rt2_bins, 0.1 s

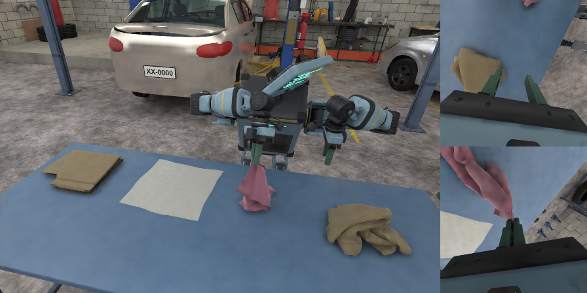R 621 -30 1062, 47 0 -88, 62 71 33, 3. L 496 232 1039, -2 0 -100, -100 -1 2, 50. Base. Camera 1420 2 1588, -84 -17 -51, -21 98 2

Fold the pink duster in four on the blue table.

0 136 128 117 128 128 128 255 128 128 128 128 128 128 139 128 128 128
